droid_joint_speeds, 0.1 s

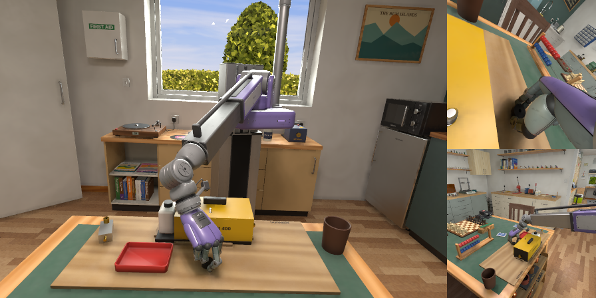R joints 39 72 279 39 -63 -83, 705 -387 326, 0 0 -100, 87 49 0, 23, tips 16 26 122, 24 62 123, 5 64 123, -8 28 65, -17 31 56. Torso joints 706. Base. Camera 1175 -510 758, -92 29 -28, 29 96 5

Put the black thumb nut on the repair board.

[0.00, 0.00, 0.000, 0.00, 0.00, 0.00, 0.76, 0.000, 0.000, 0.000, 0.000, 0.000, 0.000, 0.000, 0.000, 0.000, 0.010, 0.000, -0.009, 0.000, 0.000, 0.000, 0.000, 0.000, 0.000, 0.00]
